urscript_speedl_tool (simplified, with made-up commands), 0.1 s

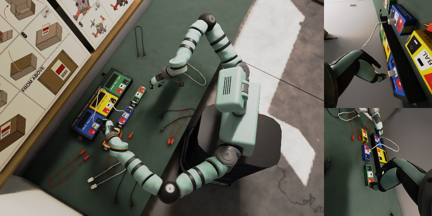R 61 1191 593, -3 100 8, -96 0 -29, 13, tips 12 21 105, 13 57 105, 5 36 62. L -211 1238 393, -73 63 25, -13 23 -96, 10, tips 12 -23 105, 13 -56 105, 6 -35 60. Base. Camera 1333, 7 93 37, 100 -8 0

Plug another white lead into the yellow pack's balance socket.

right: speedl(in_tool([0.000, 0.000, 0.000, 0.00, 0.00, 0.00]), a=5)
right: rq_move(213)
right: set_thumb([0.000, 0.000, 0.000])
right: set_index([0.000, 0.000, 0.000])
right: set_middle([0.000, 0.000, 0.000])
left: speedl(in_tool([0.006, -0.011, -0.061, 0.14, 0.20, 0.31]), a=5)
left: rq_move(223)
left: set_thumb([0.000, 0.000, 0.000])
left: set_index([0.000, 0.000, 0.000])
left: set_middle([0.000, 0.000, 0.000])
set_base([0.000, 0.000, 0.00])
